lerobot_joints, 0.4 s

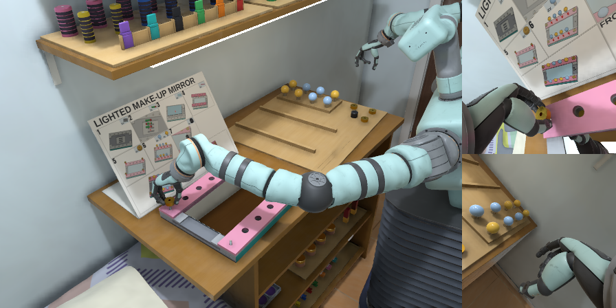R joints 62 136 -45 123 120 -48 41, 467 -425 138, 0 1 -100, 100 -9 0, 34, tips 15 6 105, 18 73 105, 4 32 88. L joints 77 77 -40 56 92 -76 38, 690 554 62, 0 1 -100, -94 -34 0, 21, tips 13 -23 104, 18 -57 105, 4 -56 105. Torso joints 96. Base. Camera 84 1130 754, 47 -68 -56, -84 -54 -5
{"right_j1.pos": 62.2, "right_j2.pos": 136.0, "right_j3.pos": -45.2, "right_j4.pos": 123.4, "right_j5.pos": 120.0, "right_j6.pos": -48.0, "right_j7.pos": 40.9, "right_grip.pos": 42, "right_thumb_x.pos": 14.9, "right_thumb_y.pos": 5.9, "right_thumb_z.pos": 104.5, "right_index_x.pos": 17.6, "right_index_y.pos": 73.0, "right_index_z.pos": 105.3, "right_middle_x.pos": 4.4, "right_middle_y.pos": 31.7, "right_middle_z.pos": 88.4, "left_j1.pos": 77.4, "left_j2.pos": 77.1, "left_j3.pos": -39.7, "left_j4.pos": 55.6, "left_j5.pos": 92.1, "left_j6.pos": -76.0, "left_j7.pos": 37.8, "left_grip.pos": 26, "left_thumb_x.pos": 13.1, "left_thumb_y.pos": -23.0, "left_thumb_z.pos": 104.3, "left_index_x.pos": 18.1, "left_index_y.pos": -56.6, "left_index_z.pos": 105.3, "left_middle_x.pos": 3.8, "left_middle_y.pos": -56.2, "left_middle_z.pos": 105.0, "t1.pos": 96.2, "forward.pos": 0.0, "left.pos": 0.0, "turn_left.pos": 0.0}

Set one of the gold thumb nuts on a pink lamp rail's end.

{"right_j1.pos": 62.0, "right_j2.pos": 135.9, "right_j3.pos": -45.0, "right_j4.pos": 123.4, "right_j5.pos": 119.9, "right_j6.pos": -48.1, "right_j7.pos": 41.1, "right_grip.pos": 42, "right_thumb_x.pos": 15.0, "right_thumb_y.pos": 6.0, "right_thumb_z.pos": 104.5, "right_index_x.pos": 17.4, "right_index_y.pos": 72.2, "right_index_z.pos": 105.4, "right_middle_x.pos": 4.6, "right_middle_y.pos": 31.4, "right_middle_z.pos": 88.5, "left_j1.pos": 76.2, "left_j2.pos": 76.7, "left_j3.pos": -39.8, "left_j4.pos": 55.5, "left_j5.pos": 91.6, "left_j6.pos": -74.6, "left_j7.pos": 37.5, "left_grip.pos": 8, "left_thumb_x.pos": 13.9, "left_thumb_y.pos": -37.7, "left_thumb_z.pos": 100.0, "left_index_x.pos": 17.1, "left_index_y.pos": -45.7, "left_index_z.pos": 102.1, "left_middle_x.pos": 4.1, "left_middle_y.pos": -51.9, "left_middle_z.pos": 103.7, "t1.pos": 96.1, "forward.pos": 0.0, "left.pos": 0.2, "turn_left.pos": 0.0}
